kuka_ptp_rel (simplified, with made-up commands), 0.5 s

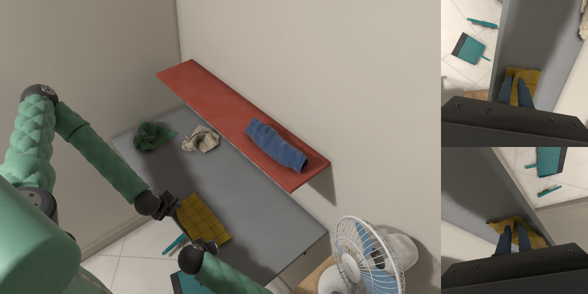R joints 63 19 -106 123 -164 76 -139, 510 176 26, 51 37 -77, -85 34 -40, 14. L joints 74 77 -122 138 11 -69 4, 497 392 26, 55 17 -81, 82 5 57, 14. Torso joints 751. Base. Camera 208 -330 1164, 39 57 -72, 82 -57 0

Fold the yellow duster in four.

R: PTP_REL {A1 0.25, A2 0.22, A3 0.08, A4 0.87, A5 0.19, A6 0.58, A7 0.13}
L: PTP_REL {A1 0.18, A2 0.53, A3 0.21, A4 0.89, A5 0.26, A6 -0.49, A7 -0.38}
